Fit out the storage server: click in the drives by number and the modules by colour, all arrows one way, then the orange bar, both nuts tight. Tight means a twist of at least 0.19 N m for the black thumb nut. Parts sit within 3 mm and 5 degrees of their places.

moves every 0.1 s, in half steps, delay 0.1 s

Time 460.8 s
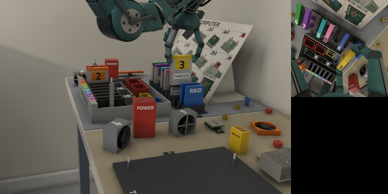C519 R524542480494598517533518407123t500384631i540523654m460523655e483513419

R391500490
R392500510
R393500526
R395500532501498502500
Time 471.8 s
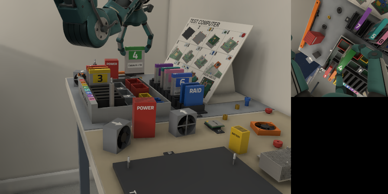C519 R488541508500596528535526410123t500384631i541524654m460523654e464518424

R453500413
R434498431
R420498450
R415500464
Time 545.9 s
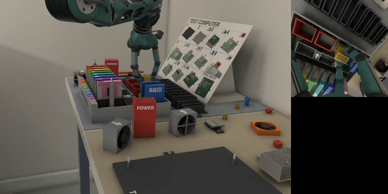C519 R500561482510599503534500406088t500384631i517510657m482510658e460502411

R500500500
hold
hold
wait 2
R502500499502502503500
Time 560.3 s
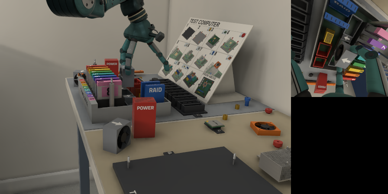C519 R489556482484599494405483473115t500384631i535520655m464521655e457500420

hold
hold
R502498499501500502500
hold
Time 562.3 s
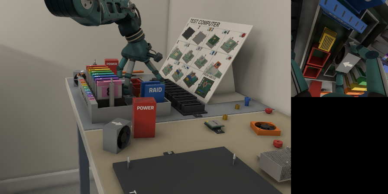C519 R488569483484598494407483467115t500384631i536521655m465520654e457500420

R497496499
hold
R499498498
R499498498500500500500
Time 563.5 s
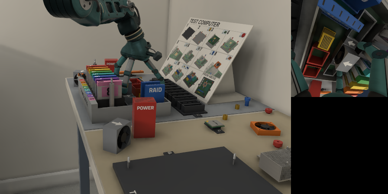C519 R487569482484599494407483468140t500384631i552530653m449530653e456501419

Ri495497499
hold
hold
hold
R498474501501500497500
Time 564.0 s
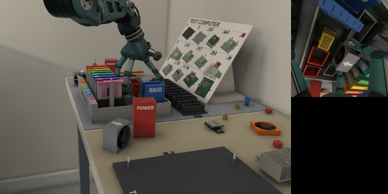C519 R487569482484599494407483468131t500384631i545526652m454526653e456501419

R494450499503498491500
R490452495507498481500
R483466492510498475500
R487482494507500481500
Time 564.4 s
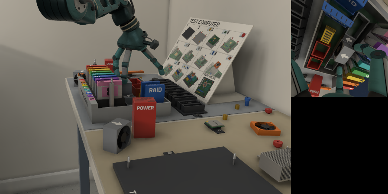C519 R486560482494600498406494466131t500384631i545526652m454526653e454502415

R496494498
hold
hold
hold
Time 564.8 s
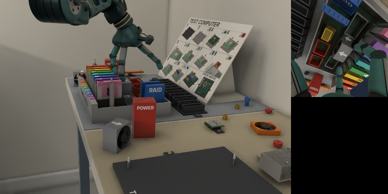C519 R485559482500600500406500466131t500384631i545526652m454526653e451503412

Ri492495500m509495499
Ri485491502m516490501
Ri485491502m516491501
Ri485491500m515491500
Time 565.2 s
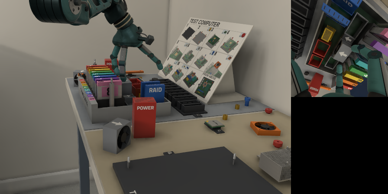C519 R485559481500600500406500466115t500384631i536521654m465520653e451503412

Ri485492499m514492499
hold
hold
hold
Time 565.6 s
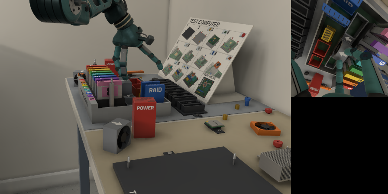C519 R485559482500600500406500466092t500384631i520512653m480512653e451503412

hold
R500504500
R500510500
R500516500
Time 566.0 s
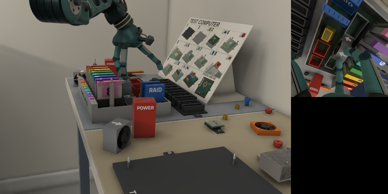C519 R485559482500600500406500466090t500384631i519511653m481511653e451503412

R500518500
R499520498
R501528497500500500500i500500499m499501501
R501534497m498501502
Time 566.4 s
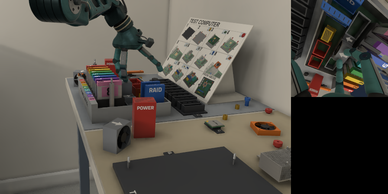C519 R485561482500600501406500466089t500384631i519511652m482510652e451503413

R498538497i499500500
Ri500500502m497502503
Ri500500503
R501520494497500499500i500500504m496503504
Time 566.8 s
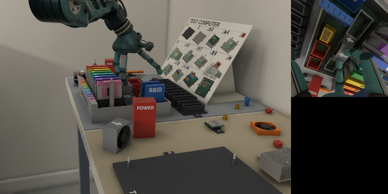C519 R485563482500600501406500466089t500384631i518511651m482510652e451503412

hold
R500520496i501501500m499501500
R501506497i503502500
R501484497i504502499m498501498
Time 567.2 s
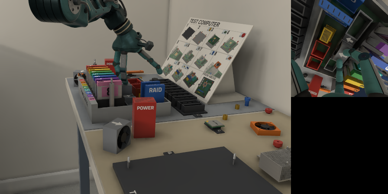C519 R485563482500600501406500466088t500384631i517510652m482510652e451503413

R497456502500496500500i505503500m497501499
R488434510502492499500i501501500m499500500
R468430528502478496500i499499500
R449436550504464495500m501499501
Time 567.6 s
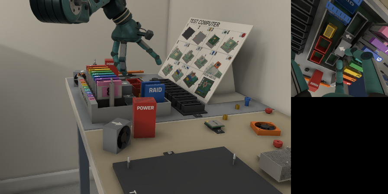C519 R483553484500600501408501462092t500384631i521512652m480512652e451503412

R436460567506452494500i498499500
R429482577506446494500
R423496581506444494500
R422500579507444493500
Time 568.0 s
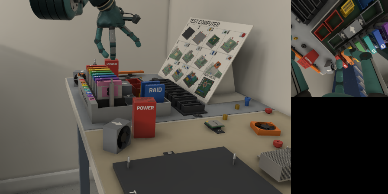C519 R469546499504600505428507431090t500384631i519511652m481511652e449502418

R423500576506446491500
R421500577505446490500
R422504579505444490500
R426512577505444490500
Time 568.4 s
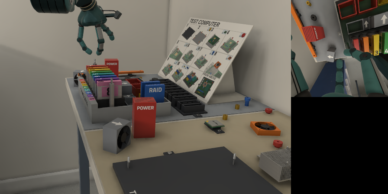C519 R452546516509599511463514408090t500384631i519511652m481511652e445499426

R435532568503452491500
R446552556503462493500
R465556534502476496500
R485548514502488499500
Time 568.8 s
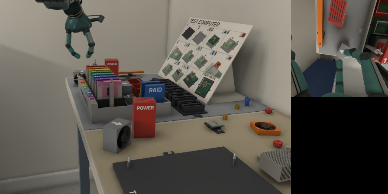C519 R439553530511598516496516401090t500384631i519511652m481511652e441493437

R499530503
hold
hold
hold
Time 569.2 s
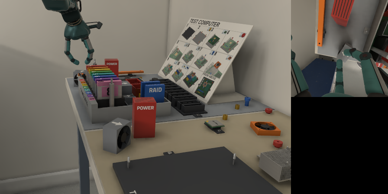C519 R438558531511598517499517401090t500384631i519511652m481511652e440491440

Ri511506500m489506500
Ri516509501m484509501
Ri517510501m484509501
Ri518510500m483510500
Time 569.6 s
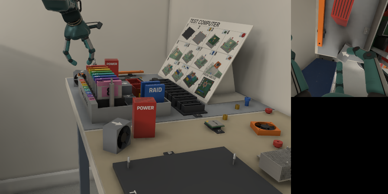C519 R438559531510598517499517401107t500384631i530517653m470517653e440491439

Rm487507499
hold
hold
hold
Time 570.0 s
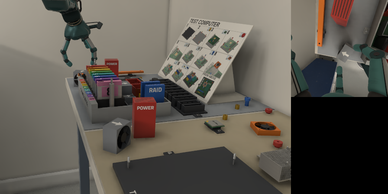C519 R438559531510598517499517401128t500384631i544525653m456525652e440491439

hold
R501524502
R501546502502502499500
R501548502
R501538502
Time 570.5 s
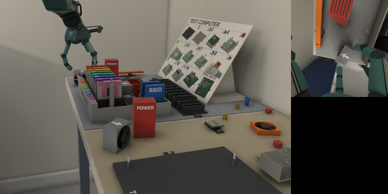C519 R438564531511598517498517402129t500384631i545526652m455526652e440490441

R500522500
R500508500
hold
hold
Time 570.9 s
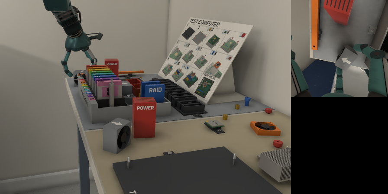C519 R438569531511598517498518402129t500384631i545526652m455526652e439488444

R500498500
hold
hold
hold
Ri483490500m517490500
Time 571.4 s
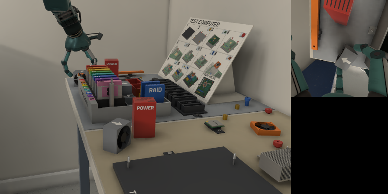C519 R438569531511598517498518402129t500384631i545526652m455526652e439488444

hold
Rm515492500
Ri485491498m516491498
Ri481489496m518489497
hold
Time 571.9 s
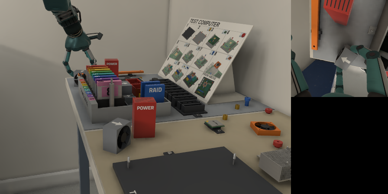C519 R438569531511598517498518402116t500384631i536521654m464521654e439488444

hold
Ri481489496
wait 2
R500476500
R500448500
R500430500
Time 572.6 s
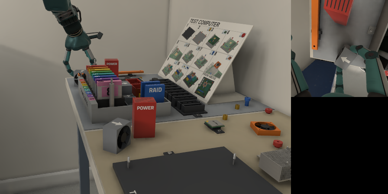C519 R438567531511598517498517402115t500384631i535520655m464521655e440489443

R501424497
R500422500
R502424499
R508424495498508501500
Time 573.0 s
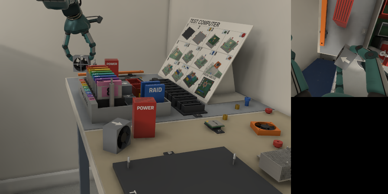C519 R438551531511598518498518402115t500384631i535520655m464521655e440492438

R521428489498518501500
R543448474497536502500
R563474457497552502500
R574490449497560502500
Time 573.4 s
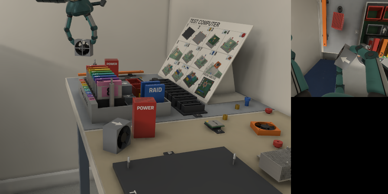C519 R443537528512598515484517403115t500384631i535520655m464521655e441493437

R577498450497562502500
R576500451498564501500
R576502451499564498500
R576500451500564496500
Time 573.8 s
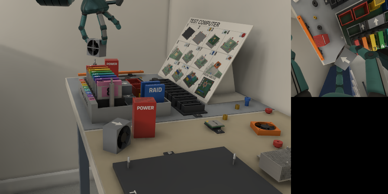C519 R460535517515599507442515420115t500384631i535520655m464521655e444495434

R573504450500562496500
R566526455500554496500
R554552465500544496500
R532572479498526497500
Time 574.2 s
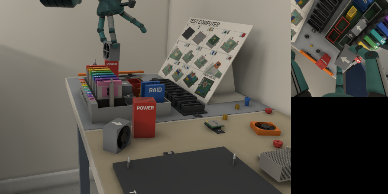C519 R475538506519598500413517454115t500384631i535520655m464521655e447495433

R512580492
R500570500
R498550501
R497526499
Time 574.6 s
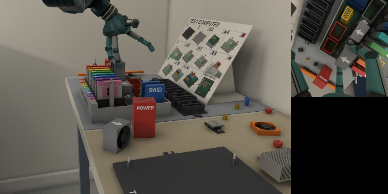C519 R480554503520598496408517464115t500384631i535520655m464521655e448495433

hold
hold
hold
hold
